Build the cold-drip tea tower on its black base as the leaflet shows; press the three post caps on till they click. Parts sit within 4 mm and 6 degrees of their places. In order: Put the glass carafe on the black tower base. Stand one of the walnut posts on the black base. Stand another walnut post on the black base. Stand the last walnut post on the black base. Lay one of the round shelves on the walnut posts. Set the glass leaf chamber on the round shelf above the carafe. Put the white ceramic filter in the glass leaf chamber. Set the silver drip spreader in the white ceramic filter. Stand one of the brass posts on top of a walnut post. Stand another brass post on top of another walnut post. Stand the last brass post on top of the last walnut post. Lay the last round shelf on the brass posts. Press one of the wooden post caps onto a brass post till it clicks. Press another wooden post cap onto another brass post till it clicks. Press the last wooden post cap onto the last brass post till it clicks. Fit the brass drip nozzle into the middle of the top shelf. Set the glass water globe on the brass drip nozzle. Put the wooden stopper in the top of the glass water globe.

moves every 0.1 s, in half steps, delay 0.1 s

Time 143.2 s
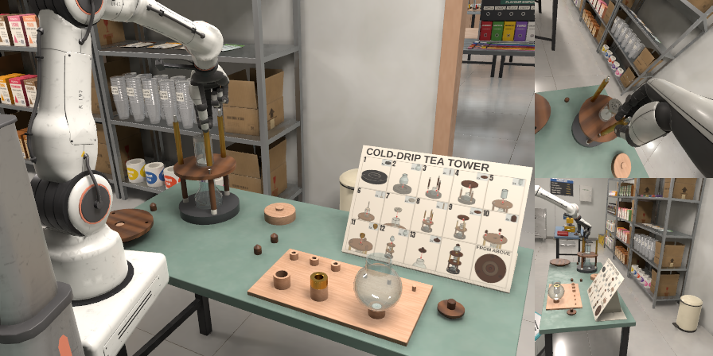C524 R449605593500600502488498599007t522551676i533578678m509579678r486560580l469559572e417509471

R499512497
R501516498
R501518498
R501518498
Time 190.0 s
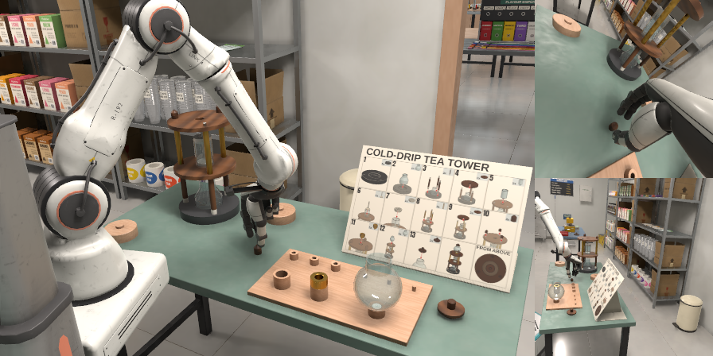C524 R485670543500600501468500595036t521537677i534595678m509595678r486557594l470555584e450523480

R498498499
hold
Rt500504500i500498500m500498500
R501514498t500506500i500495500m500495500
R503532499500502500500t500506500i500495500
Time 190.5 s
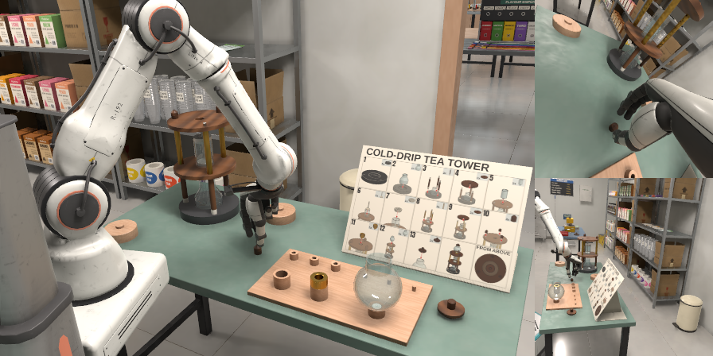C524 R484670543500600501468499595033t521540677i534594678m509594678r486557594l470555584e450522480

R501540498t500506500i500495500m500495500
R501536498t500505500i500495500m500495500
R499522497t500505500i500495500m500495500
R498506499500500500500t500505500i500495500m500495500
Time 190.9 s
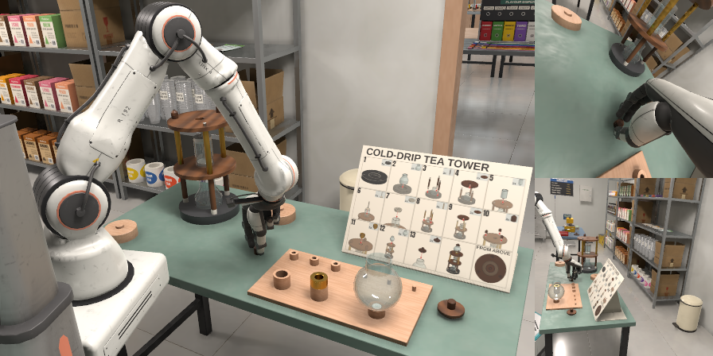C524 R485679543500600500468500595019t521547677i534587678m509587678r486557594l470555584e455527482

Rt500506500i500495500m500495500
Rt500500499i500500499m500495500
Rt501505498i499497499m500499499
Rt501513496i499494498m499497498r500501497l500501497
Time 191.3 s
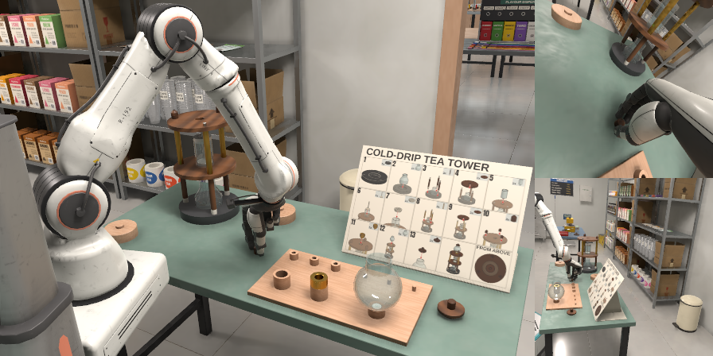C524 R485679543500600500468500595014t521548677i534584678m509583678r486557594l470555584e455527483

Rt501516495i499493498m499496497r500500496l501501496
Rm500495498r500500496
Rt502513496i498492498m500495498r500500496l501501496
Rr500500496
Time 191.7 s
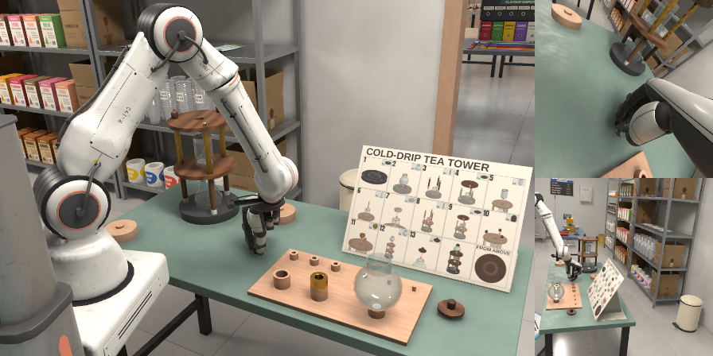C524 R485679543500600500468500595011t521552676i534584678m509583677r486557589l470556581e455527483

Rt502513496i498491497r500501496l501501497
Rm500494498r500501496l500501497
R501500498t502514496r500501496l500501497
Ri498491497r500501496l500501497
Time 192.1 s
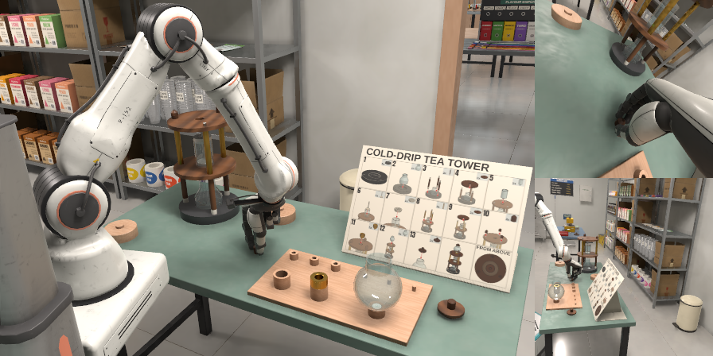C524 R485679543500600500468500595011t521551676i534584678m509583677r486558584l470558576e455527483

Rt502515495m500494497l500501497
Ri498490497r499502498
Rt502516495r499502498
hold
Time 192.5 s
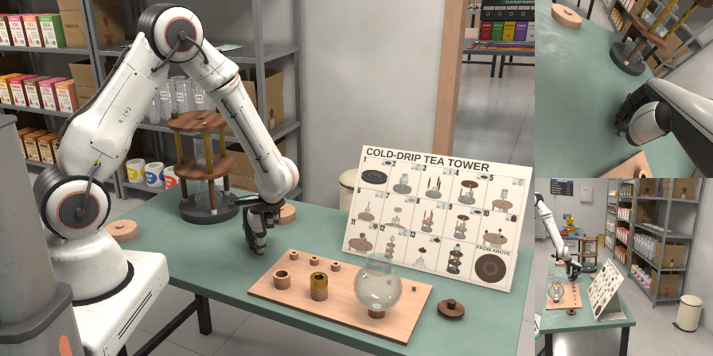C524 R485679543500600500468500595011t521551676i534584678m509583677r486560580l469559573e456527483

R499490502t502517495r500501499
R495472504m499493497r500501499
R490448513i498489496
R482428524
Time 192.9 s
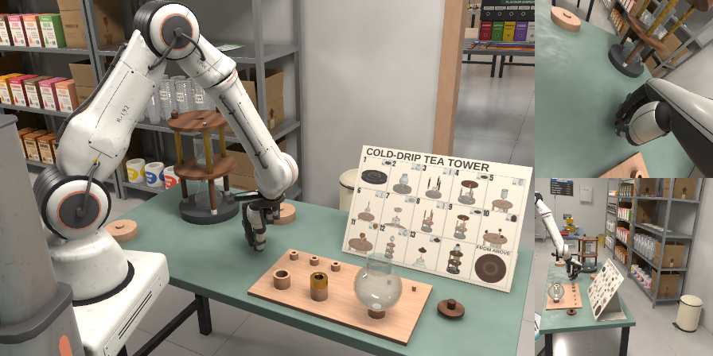C524 R484675544500600500468500595010t521552676i534584678m509583677r486561580l469559572e454526482

R476412534t502518494
R471406539498498499500
R469404542
R469404542
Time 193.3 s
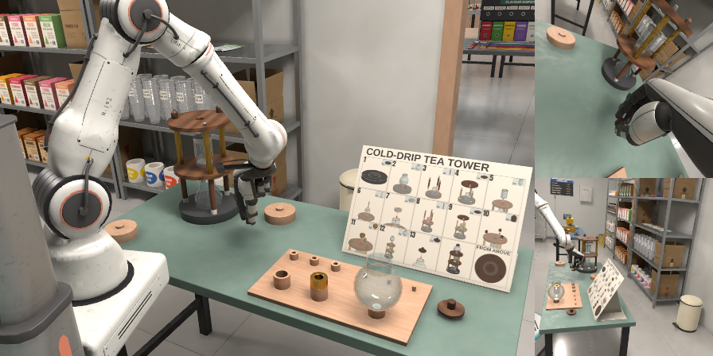C524 R479656551501600500468501595010t521552676i534584678m508582677r486561579l469559572e442517478

R471404543
R472406541
R473404540
R475404536
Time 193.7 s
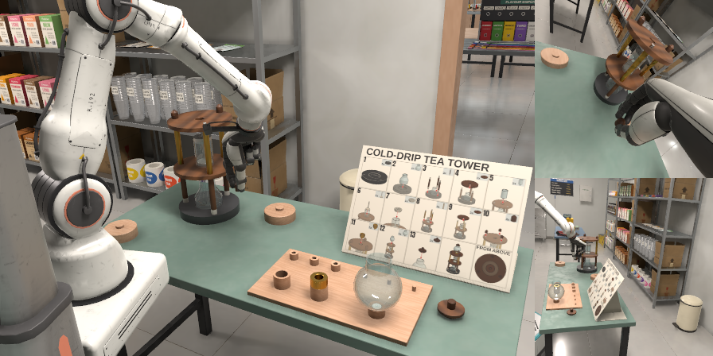C524 R473636560501600499468501595010t521552676i534584678m508582677r486561579l469559572e430512473

R475400536501498503500
R475402536
R474404538
R472404541
